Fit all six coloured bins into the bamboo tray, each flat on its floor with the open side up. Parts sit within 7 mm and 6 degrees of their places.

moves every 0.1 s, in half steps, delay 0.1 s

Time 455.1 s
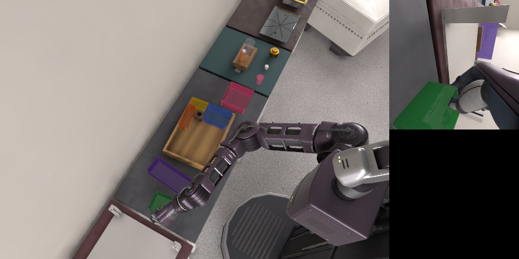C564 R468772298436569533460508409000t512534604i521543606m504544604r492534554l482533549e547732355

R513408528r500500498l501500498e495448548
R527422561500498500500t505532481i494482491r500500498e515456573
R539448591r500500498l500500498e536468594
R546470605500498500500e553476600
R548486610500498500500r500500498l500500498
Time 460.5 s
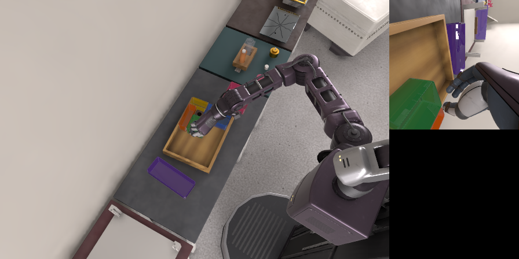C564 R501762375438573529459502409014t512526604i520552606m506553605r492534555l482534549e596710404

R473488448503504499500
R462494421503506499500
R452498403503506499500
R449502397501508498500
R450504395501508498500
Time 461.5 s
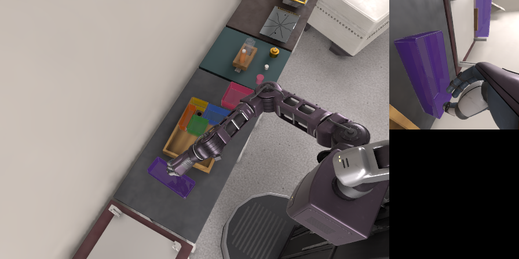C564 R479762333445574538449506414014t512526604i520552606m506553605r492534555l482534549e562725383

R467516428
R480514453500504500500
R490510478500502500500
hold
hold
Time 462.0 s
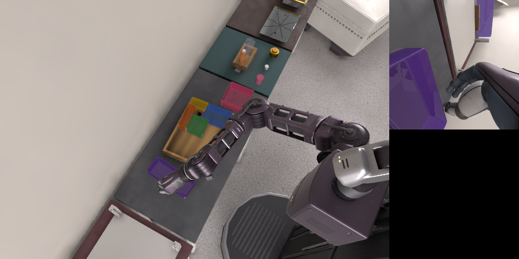C564 R474765323446574540447507416014t512526604i520552606m506553605r492534555l482534549e555728373

R501498498
hold
hold
hold
R502500501
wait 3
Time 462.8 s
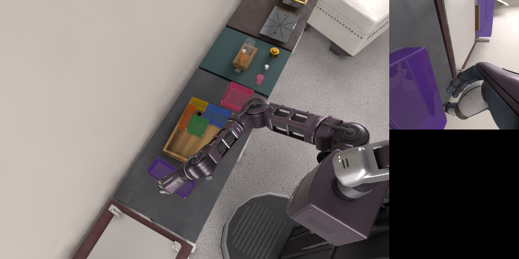C564 R474765323446574540447507416014t512526604i520552606m506553605r492534555l482534549e555728373

R501510498
R501522498
R500536496
R500540496t501505500i500494500m500495500l501499501
R502534496
R501522498i500494500m500495500
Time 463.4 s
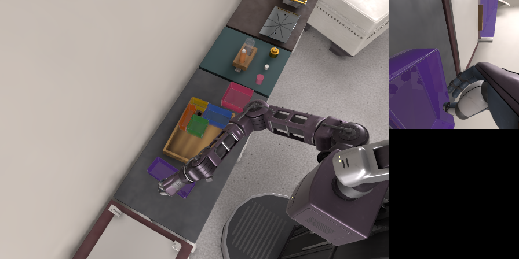C564 R474772323446574540447507416010t512528604i520550606m506551606r492534555l482533550e557732371

R501512498t500504500i500493500m500494500
Rt500499500m500494500
Rt500501500m500496500
Rt501513495i498494497m499496497r500500499l500500499
Rt503527488i496489494m499491493r500500497l500500498
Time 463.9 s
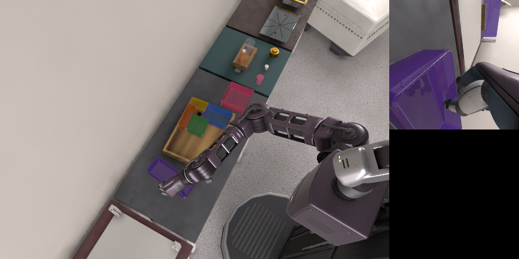C564 R474774323446574540447507416001t512529605i521543606m506543606r492534555l482533550e557733371

R500490500t505534481i495485492m498487491
R500474500t505531482i496484491l501500498
R505448504500504500500i496482492r500500498l501500498
R511422510500512500500m497486492r500500498
R519414522500522500500t504530483i495482491r500500498l500500498
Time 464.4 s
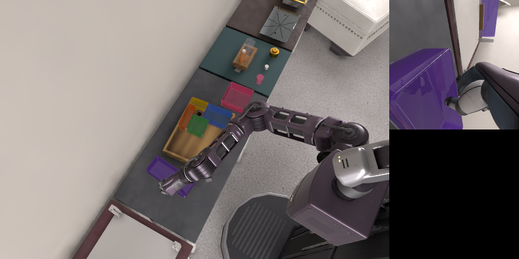C564 R475768324447574541446507416000t513534603i520544606m506543604r492534552l483533547e556729373

R527426532500532500500e500472520
R532450541501538498500r500500498l500500498
R533466542501542498500e503486512
R533478542501542498500e502480514
R532486541501542498500m498486491r500501498l500501499e496462518
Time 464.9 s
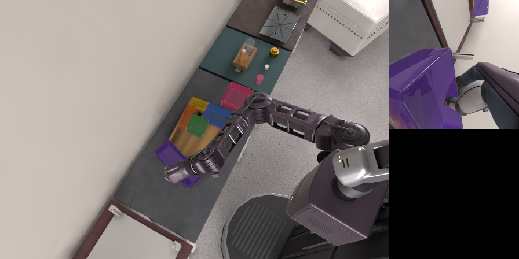C564 R482754333461575554425507435000t513533604i521543606m506543604r492534549l482533545e557724377

R532492539501540498500e485422522
R532494541501540498500e474378519
R531496543503540499500e472358509
R532498546501542498500e474362494
R532498546501542498500r499501499l500501499e480382482
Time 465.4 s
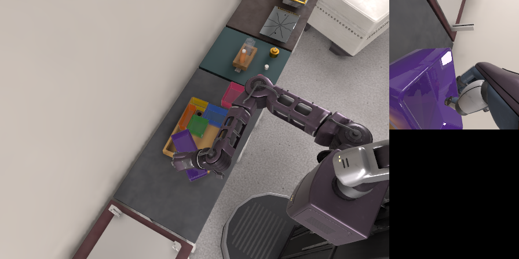C564 R490753344481574564407508463000t513533604i521543606m505543604r492535548l482534544e552699381

R532498546499544497500e483400475
R533500544499542497500e486418469
R531498543499542497500e489432471
R533500544501542498500e494444475
R533500544501542498500e498456481
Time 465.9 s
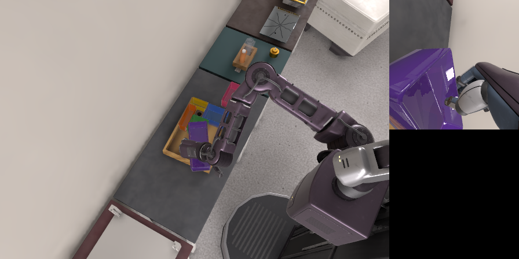C564 R498753355505575566400509497000t513533604i521543605m505543604r491535547l482535543e550679375

R531502543501540498500e496468480
R529504542500540500500e498474486
R525506536500534500500e500480491
R519510524501524498500e498494495
R513508515501514498500e499500497
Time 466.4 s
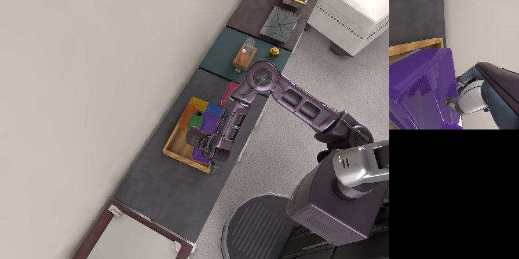C564 R506754365526575562405509528000t513533604i521543605m505543604r491535547l482535543e549674372

Re500500500
R502500501500502500500
hold
hold
R502504496502504505500e493498490
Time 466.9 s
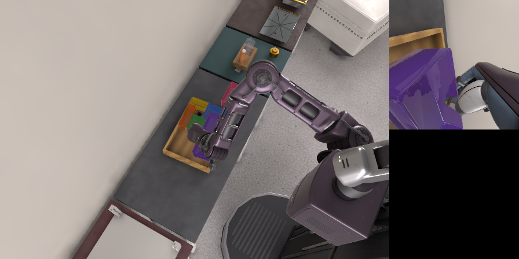C564 R507755367529574560406510533000t513533604i521543605m505543604r491535547l482535543e549674372

R503510495501510512500e488496479
R503514495503510512500e486500478
R501518494503506508500e488506483
R502522496
R501528498
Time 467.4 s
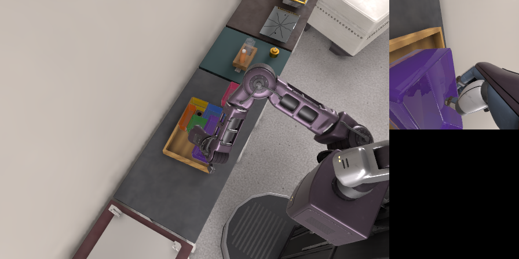C564 R507759366527575560407503538000t513533604i521543605m505543604r491535547l482535543e546675368

R499528502
R497532505
R498542504
R502552496t502524489i495487494m499490494r500501500
R503542495t501508497i498495498m500496498r500501500
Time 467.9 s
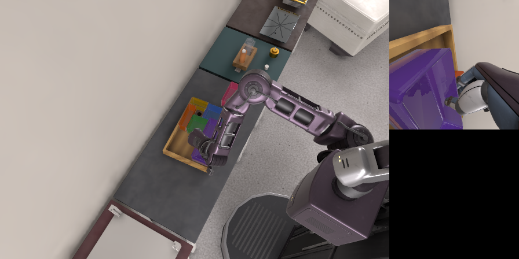C564 R507769367527575560407503538000t513533604i522542605m505543604r491535547l482535543e544683368

R503522495t500499500i499502500m500501500r500499500
Rt500498499i498505500m500503500r500499500
R501496498t500496499i499506500m500505500e498492495
R501482498t500493500i500511500m500509500r500500503l500500502
R501466498i499507500r500499503l500499503
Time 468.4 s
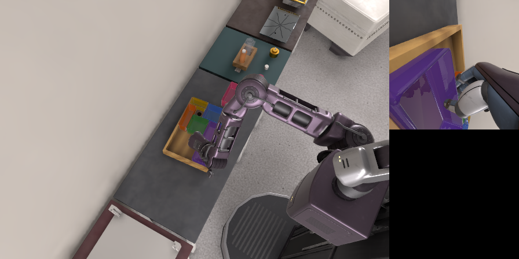C564 R507771367527575560407503538008t513528603i521549605m505548604r491535548l482535543e543684367

R501452498t499498501i499504500m500505501r500499506l501498505
R501450498i499500500
R501464498l500500502
R501484498r500500502l500500501
Rr500500502l500500501
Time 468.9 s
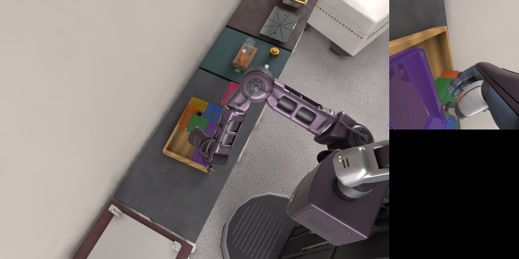C564 R507762367527575560407503538014t512526604i520553605m505553605r491534554l482533548e546678368

hold
Rl500500501
R504494502
R507486510
R515484529l501500501
R528488557500502500500e531478537
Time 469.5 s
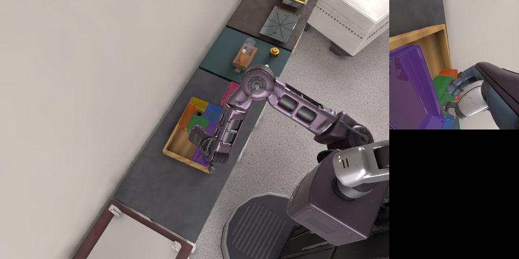C564 R508760369527575560407503538014t512526604i520553605m505553605r491534555l482533550e547676370

R542496581
R547500594499502497500
R549504598
R549504600
R549504600501500498500e579510572
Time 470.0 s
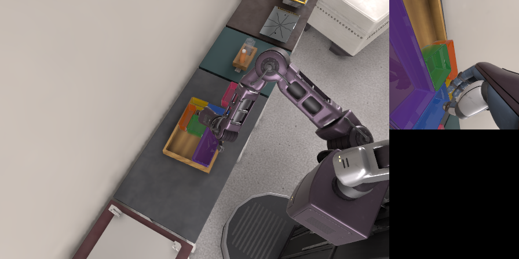C564 R519761391529575559408504539014t512526604i520553605m505553605r491534555l482533550e561673385

R549506598e589522574
R550508601501502498500e593528570
R549506598501502498500e594528559
R547506594e599534553
R544510591501500498500e603546548
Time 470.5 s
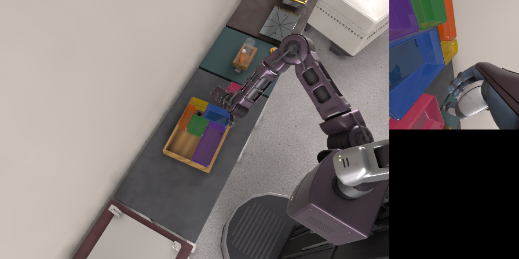C564 R531762416530575559408506540014t512526604i520553605m505553605r491534555l482533550e583679400

R539514578e587552536
R529514556e566544524
R515510529e534532512
R505504509e515516505
hold
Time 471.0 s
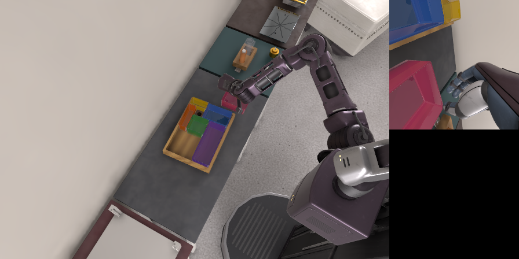C564 R537765428531574559408506540014t512526604i520553605m505553605r491534555l482533550e597688405

hold
R501500498
hold
R501510498501502498500
R501520498e497520501
R499530497e499532502
R501534498t500505500i500495500m500495500e505542504
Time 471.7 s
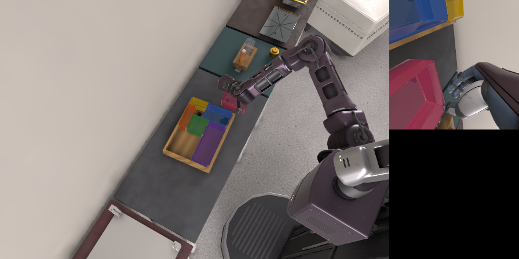C564 R537768428532574559409507540014t512526604i520553605m505553605r491534555l482533550e596691406

R501528498500500500500e504534502
R501518498t500505500i500494500m500494500
R499508497t500505500i500494500m500494500e504514500
Rt500504500i500494500m500494500
R501500498t500504500m500495500
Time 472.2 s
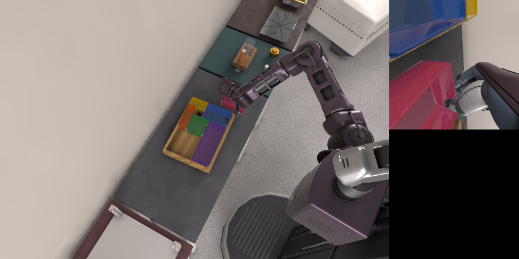C564 R537773428532574559409507540003t512531604i520547606m505547606r491534555l482533550e597696406

Rt501507497i499496498m500497498
Rt503520491i497490495m499492494r500500498l500500498
R501492498t505531482i496485492m498487490
R501474498t505533480i496484491m498485490r500500497
R497446497t505532481i496483491m498485491l501500498e526488506
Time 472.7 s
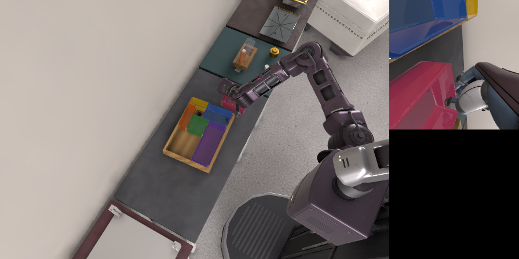C564 R537773428532574559409507540000t513534604i519544605m506544604r492534554l482533548e598696406

R494418493i497482491r500500498
R484400482t504531482m498486492r500500498l501500498
R469398468501498498500r500500498l500500498e491444496
R449420448499498497500e457448489
R430452432499498497500r500500498l500500498e429464482
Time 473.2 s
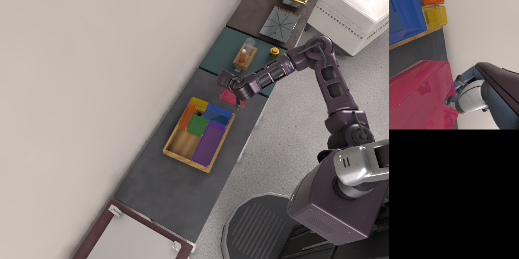C564 R533753424531574559408507540000t513534604i520545605m506543604r492534551l482533546e598687406

R419480418497498497500e403478472
R413494416499496497500e391472460
R413498416498496499500r500501498l500501499e387460445
R415500417498496499500e394468440
R418498416496496498500e402478435
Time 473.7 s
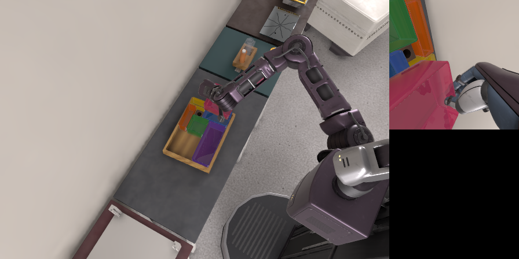C564 R514749406531574559408509537000t513534604i520545605m506543604r492534548l482534544e573679395

R418498416e408484428
R416500415498496499500e415496427
R416502415498496499500e421512428
R417508417498496499500e429526430
R420514421498496499500e434534428
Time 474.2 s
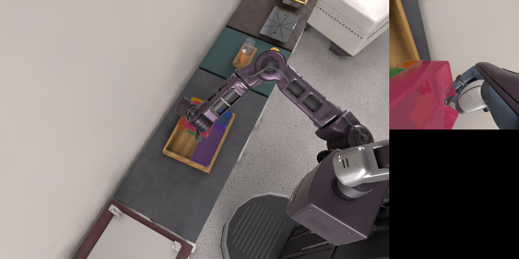C564 R493749386531575558407512535000t513534604i520545605m506543604r492534548l482534544e552680378

R433520431498496499500e448536436
R456522453t502531481m498487492r500501499l500501499
R479520475500498500500
hold
R499502497
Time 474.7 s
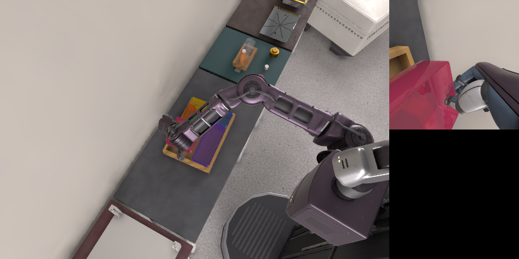C564 R481754374531575558406513533000t513534604i520545605m506543604r492535547l482535543e544687368

hold
hold
R502504496497500503500
R500510496493502506500
R500514496
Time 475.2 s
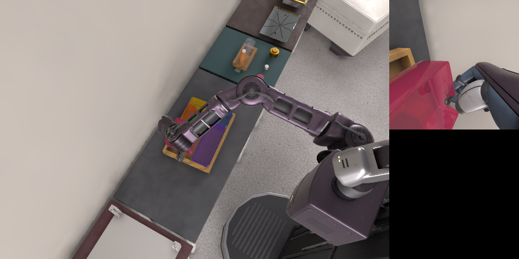C564 R481755374530576558406512532000t513534604i520544605m506543604r492535547l482535543e544687369

R500514496497502503500
R500520496
R502526496
R506528501
R510530502
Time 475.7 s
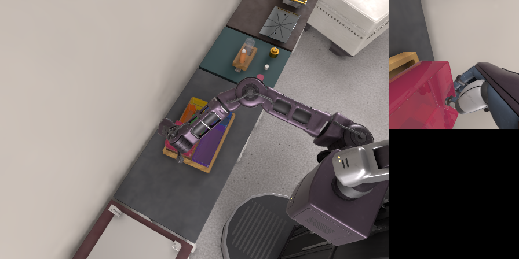C564 R481761373529578555406511533000t513534604i520544605m506543604r492535547l482535543e544691369

R505540503
R501550498t501524488i496487494m498490495r500501500
R497538497t500509497i499495498m499497498e494524489
R499520497t500499500i501501500m501501500r500499500e495510491
Rt501497500i503503500m501503500r500499500
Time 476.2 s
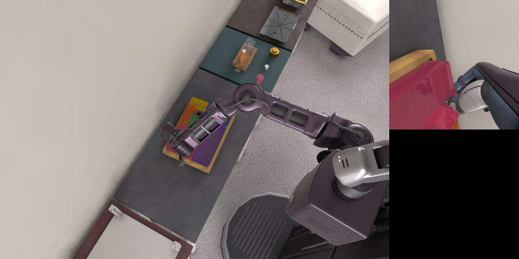C564 R481770374529578555406511533000t512533604i517546606m505544605r492536547l482535543e543697367

R501496498t500495500i501505500m501505500
R501486498t500493500i501508500m500509500r500500503l500499503
R501472498t500495500m500507500r500499503
R501458498i500503499r500499506l501498505
R501454498i500501500l500500503
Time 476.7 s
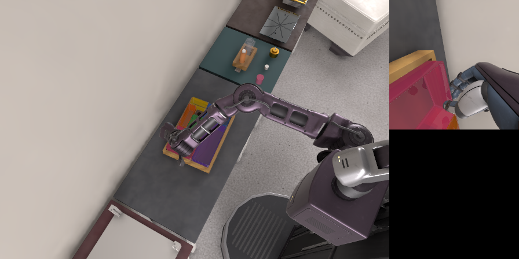C564 R481767374529578555406511533014t513526604i520553605m506552605r492534550l482534545e543694368

R501468498i500499500l500500503
Rr500500502l500500501
Rr500500502l501499502
Rm499500501
Rl500500501
R502492496t500487500i500513500m500512500l500500501
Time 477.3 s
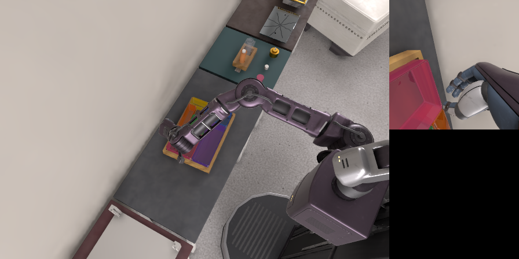C564 R481762374529578555406511533014t513526604i520552605m505553605r492534555l482533550e544691369

R503478497t500475500i500523500m500521500
R512454497504500502500t500466499i500534499m500534500
R529430496508500502500i500526499m500527500e516442514
R549420490512500503500t500485498e522416510
R570422486518500504500e521394492
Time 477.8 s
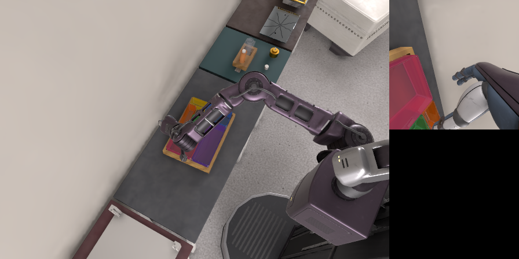C564 R484752374528577558406509533080t513493604i520588605m505587606r492534555l482533550e546686371

R586432485522500504500e521384470
R591440485525500503500t500499500e519384449
R580452489522500501500e517406448
R559464492516502499500e513438462
R535478496509502500500
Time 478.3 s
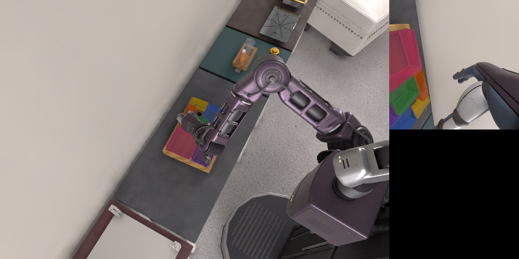C564 R504737371525566571406500533080t513489603i520587605m505590605r492534555l482533550e551658363

R516490499504502500500
hold
R501500498
hold
hold
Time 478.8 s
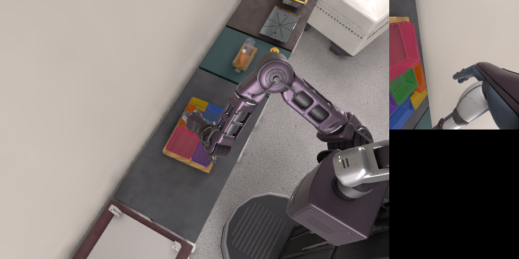C564 R506736371526565572406500534080t513490603i520588605m505590605r492534555l482533550e552656362

hold
hold
hold
hold
hold
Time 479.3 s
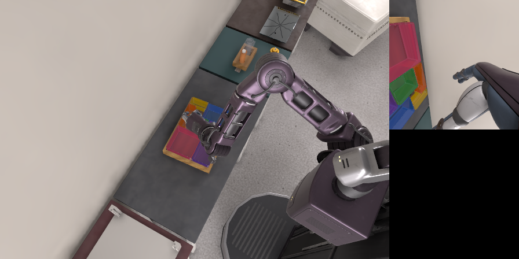C564 R506736371526564572406500534080t513490603i520588605m505590605r492534555l482533550e552656362

hold
hold
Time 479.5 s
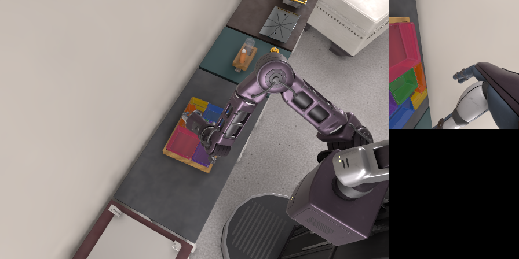C564 R506736371526564572406500534080t513490603i520588605m505590605r492534555l482533550e552657362

hold
hold
hold
hold
hold
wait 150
done
